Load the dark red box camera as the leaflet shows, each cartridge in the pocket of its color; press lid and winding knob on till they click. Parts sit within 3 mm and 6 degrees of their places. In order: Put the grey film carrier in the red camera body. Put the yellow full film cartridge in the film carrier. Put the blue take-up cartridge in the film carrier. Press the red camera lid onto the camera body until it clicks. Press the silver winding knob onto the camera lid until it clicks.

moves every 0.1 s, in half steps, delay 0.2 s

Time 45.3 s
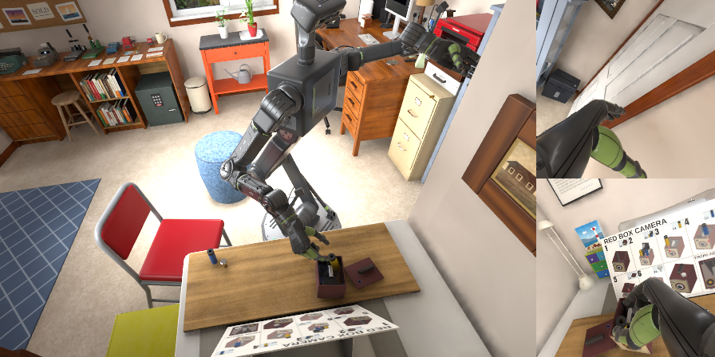C544 R529691363581556486483500401026t515519624i515575626m506544574r490540566l479539560e449684454 L649596456516521404406473478096t515512623i521394624m504394625r487393622l472396602e644612558

R514528499t500503500i500497500m500499500r500500499l500500499
R512526499t501507499i501493499m500500499r500500499l500500499
R508522501t500498500i500502500m500500501r500500501l500500501
R507514503
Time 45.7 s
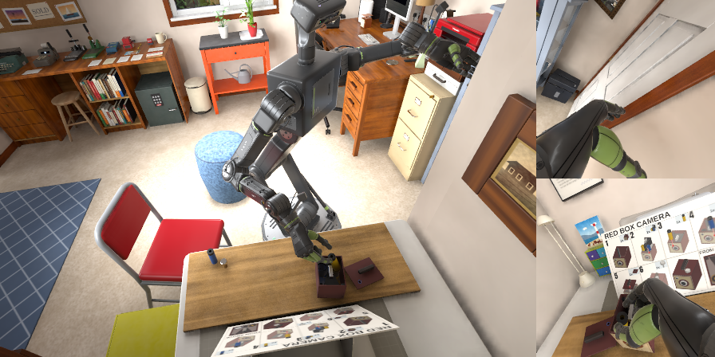C544 R532697362581557487484500401017t515524624i516570625m506543573r490540565l479539559e452686454 L649596456516521404406473478096t515512623i521394624m504394625r487393622l472396602e644612558

R503506500i499504501
R501502502
R501500502
hold
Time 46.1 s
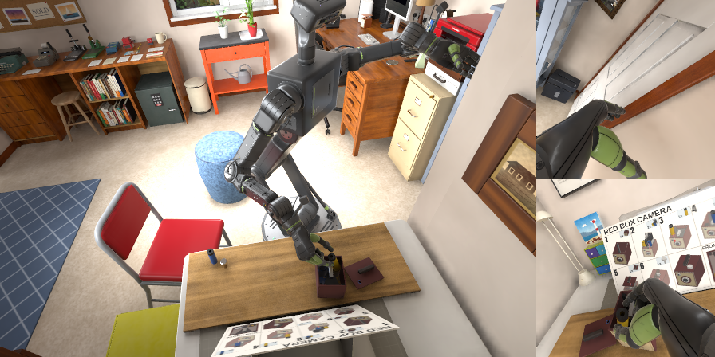C544 R533700362581557487484500401021t515522624i515573626m506543574r490540566l479539559e453687454 L649596456516521404406473478096t515512623i521394624m504394625r487393622l472396602e644612558

hold
Rt500504501i500493500
hold
Rt500504500i500493499
Rt500505500i500493500
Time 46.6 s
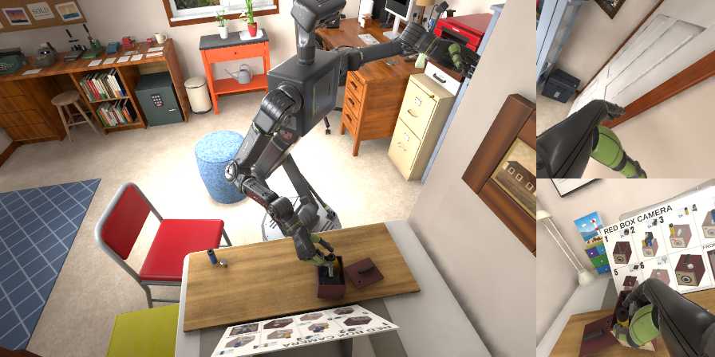C544 R533700362581557487484500401016t515525625i515568626m506543574r490540566l479539560e453687454 L649596456516521404406473478096t515512623i521394624m504394625r487393622l472396602e644612558

Rt500505500i500494500
Ri501494500
Rt500504499i501494498
Rt500510497i501490496m500500497r500500497l500500498
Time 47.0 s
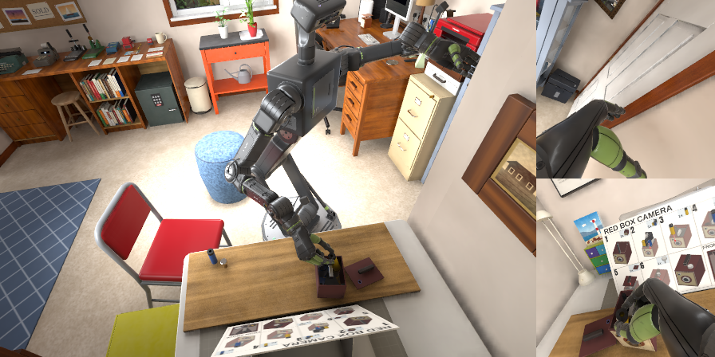C544 R533700362581557487484500401010t515528625i515563626m506543574r490540566l479539560e453687454 L649596456516521404406473478096t515512623i521394624m504394625r487393622l472396602e644612558

Rt501515495i502486495l501500497
Rm500500497r500500497
Rt501516496i502486496m500500497r500500497l501501497
R501496502501500504500t501515496m500500497
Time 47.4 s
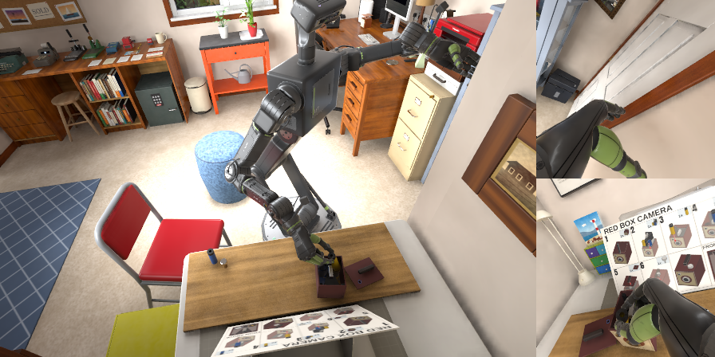C544 R533700362581557487484500401009t515529624i516561625m506544571r490540563l479539557e453687454 L649596456516521404406473478096t515512623i521394624m504394625r487393622l472396602e644612558

R504494502501500509500m500500497r500500497l500500498
R508492501502500513500m500500497r500501497l500500498
R510490500503500518500
R510490500504500519500m500500497r500501497l500501498
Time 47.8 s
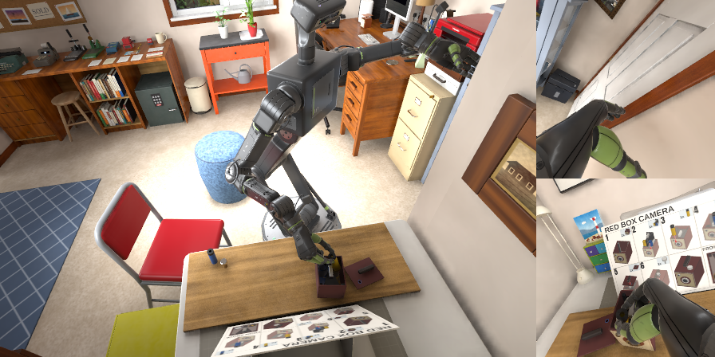C544 R534700362578562487484500401009t515529624i515562626m506544567r490540559l479540554e455687452 L649596456516521404406473478096t515512623i521394624m504394625r487393622l472396602e644612558

R510490500503500518500
R507494500502500516500m500500497r500501498l500501498
R506496501501500514500
R506498501502500513500
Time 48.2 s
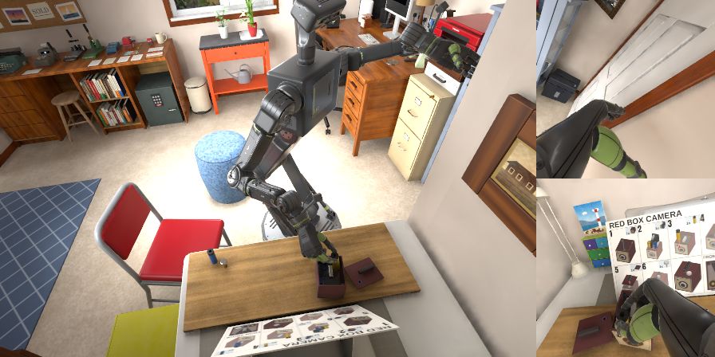C544 R536699362569572489484500401009t515529624i515562626m506544564r490541557l478541552e457687446 L649596456516521404406473478096t515512623i521394624m504394625r487393622l472396602e644612558

R507500500503498510500m500501499r499501499
R506502501503500510500
R506504501501500509500
R504502502
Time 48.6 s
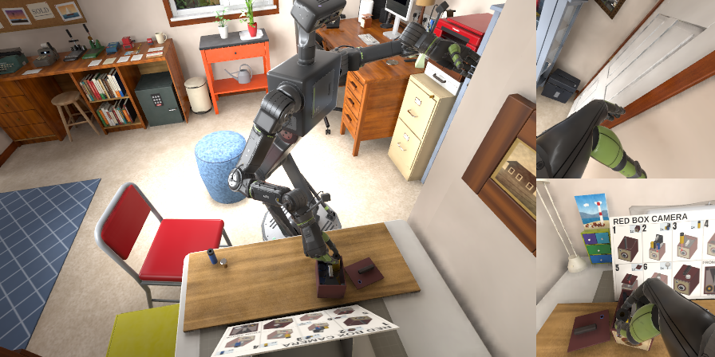C544 R537700361562578490484501401009t515529624i515562626m506545563r490542556l478541551e459687442 L649596456516521404406473478096t515512623i521394624m504394625r487393622l472396602e644612558

R500500503500500503500
R500498503
hold
hold
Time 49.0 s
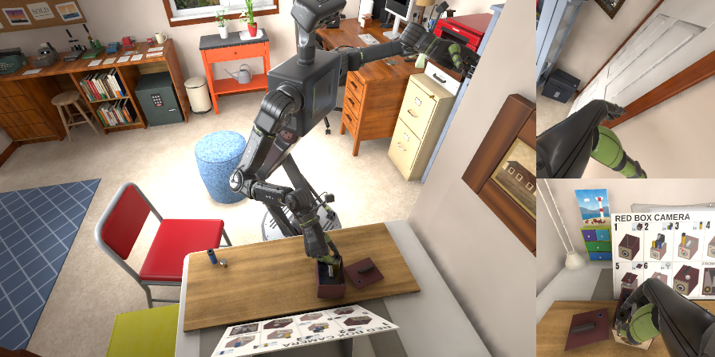C544 R537700361560580491484500401009t515529624i515562626m507545562r490543556l478541551e459687441 L649596456516521404406473478096t515512623i521394624m504394625r487393622l472396602e644612558

hold
R500502500
R502508499
R501510502
R501510502
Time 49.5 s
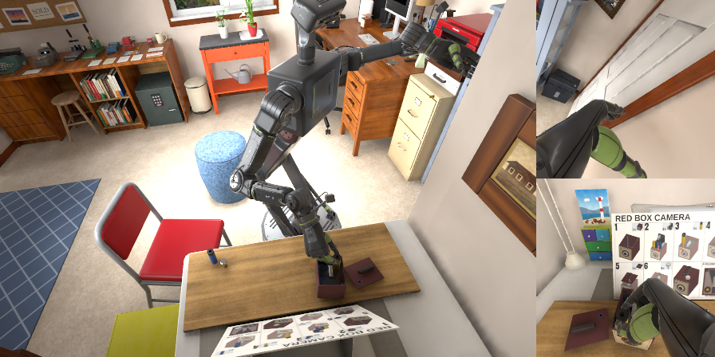C544 R538701361560580491484500401009t515529624i515562626m506545562r490543556l478541551e460687441 L649596456516521404406473478096t515512623i521394624m504394625r487393622l472396602e644612558

R500508500
R498506501
hold
hold
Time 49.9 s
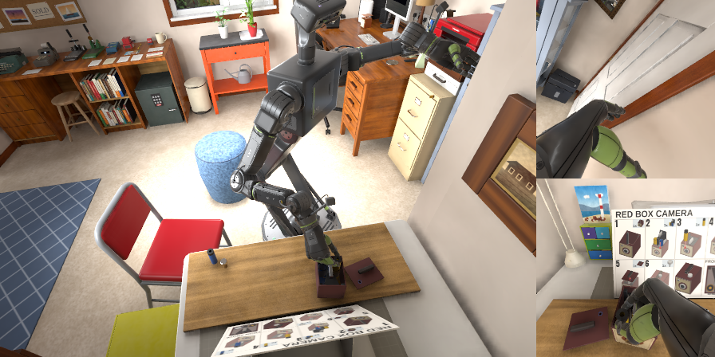C544 R538703361560580491484500401009t516529624i515561626m506545562r490543556l478541551e460688442 L649596456516521404406473478096t515512623i521394624m504394625r487393622l472396602e644612558

hold
Rt499507498i501492498
Rt500501500i500499500
Rt500498500i500502500
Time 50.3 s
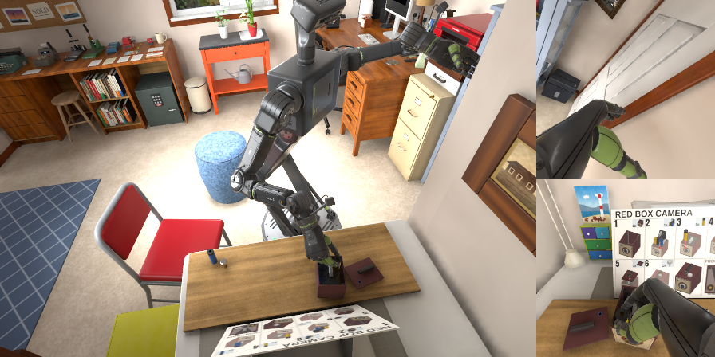C544 R538703361560580491484500401009t517529624i515562626m506545562r490543556l478541551e460688442 L649596456516521404406473478096t515512623i521394624m504394625r487393622l472396602e644612558

Rt500496500i500504500
Rt499493500i500507499m500500502r500499502l500499501
Rt498492500m500497504r500498506l501497503 L500498503
Rt497493500i500503499m500499506r500499505l501498505
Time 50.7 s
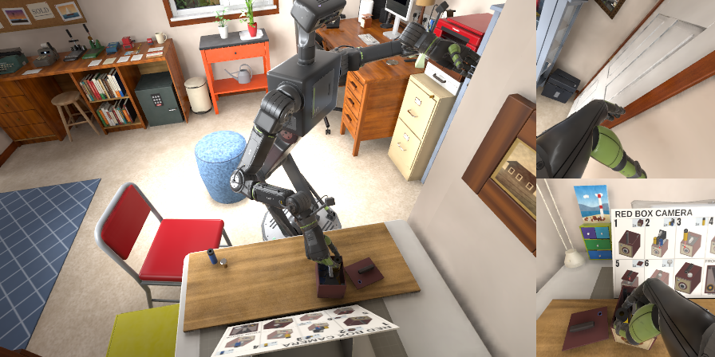C544 R538704361560580491484500401014t518527624i515567626m506545563r490542556l478541551e460688442 L649596456516521404406473478096t515512623i521394624m504394625r487393622l472396602e644612558

Rt498499500m500500506
R498496501t499503500i500499500m500500506r500500502l500500502
R498494501m500500502r500500502l500500502
R498484501m500500502r500500502
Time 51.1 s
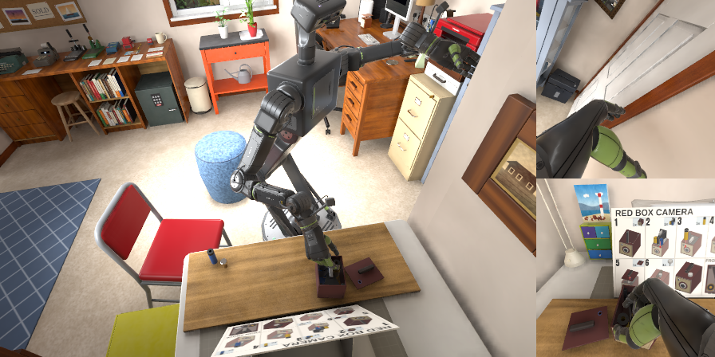C544 R538704361560580491484501401019t515522624i515570625m507543570r490541562l478539556e460688442 L649596456516521404406473478096t515512623i521394624m504394625r487393622l472396602e644612558

R497468502m500500502r500500502l501500502
R476468508499504498500r500500502l501500502
R441480514499508498500m500500502r500500502
R409492521500514497500l500500501
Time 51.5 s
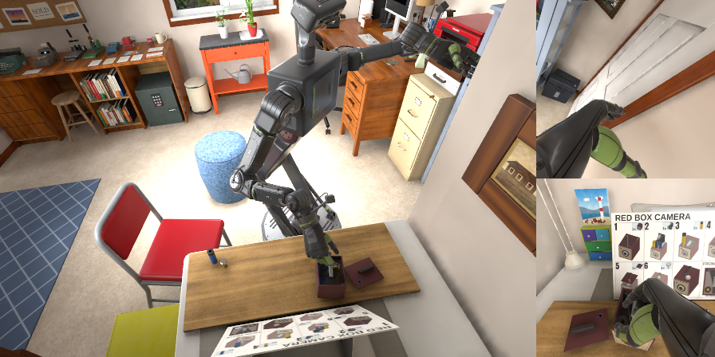C544 R536699361560579490483500401017t515524624i515569625m507543573r490541564l479539558e459687442 L649596455516521404406473478096t515512623i521394624m504394625r487393622l472396602e644612558

R390496526500520497500r500499501e448482578
R383498526499524498500
R383498526499526498500
R383500526499530498500
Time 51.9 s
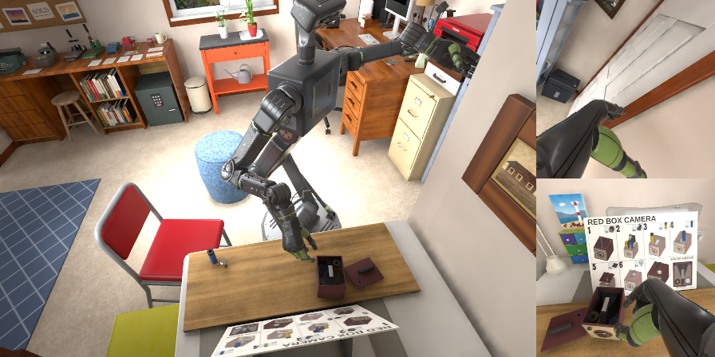C544 R513698366559578481469500405017t515524624i515569625m507543574r490540566l478539559e448683458 L649596456516521404406474478096t515512623i521394624m504394625r487393622l472396602e644612559

R383500526498532497500
R386500526498532497500e491482583
R386498526499534498500e495480575
R383498526499534498500
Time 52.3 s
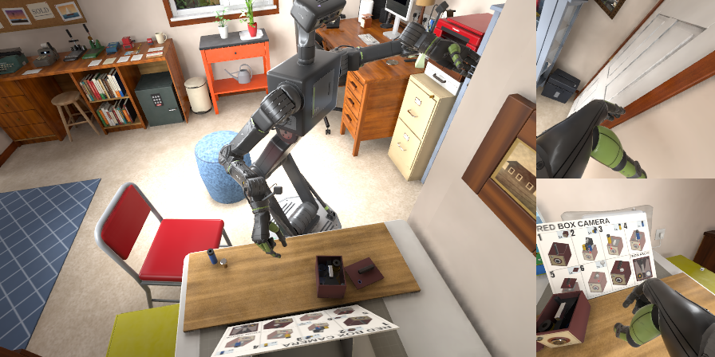C544 R487699371555577467448500415017t515524624i515569625m507543574r490540566l478539559e445680478 L649596456516521404406473478096t515512623i521394624m504394625r487393622l472396602e644612558

R384500525498532497500
R384500525496532498500
R384500525497530500500
R384502525499528498500
